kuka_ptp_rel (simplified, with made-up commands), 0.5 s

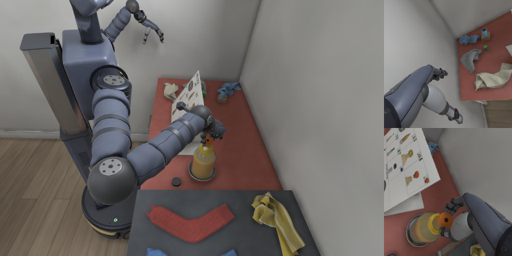R joints 79 103 -83 134 83 -49 11, 383 -354 985, 0 0 -100, 92 38 0, 32, tips 15 21 124, 24 68 125, 6 68 125, -10 43 56, -22 42 51. L joints 3 63 37 121 71 -101 14, 406 455 1081, 0 0 -100, -100 0 0, 96, tips 15 12 123, 21 -106 124, 4 -106 125, -13 -107 122, -28 -104 102. Torso joints 689. Base. Camera 41 -807 1572, 36 63 -69, 90 -42 8

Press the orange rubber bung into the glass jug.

R: PTP_REL {A1 -0.52, A2 -0.02, A3 -0.59, A4 -0.06, A5 -0.75, A6 0.87, A7 0.12}
R: GRIP(17.2)
R: SET_thumb({thumb_x 2.5, thumb_y 7.8, thumb_z -3.9})
R: SET_index({index_x -0.8, index_y -2.8, index_z -1.6})
R: SET_middle({middle_x 0.0, middle_y -2.7, middle_z -2.4})
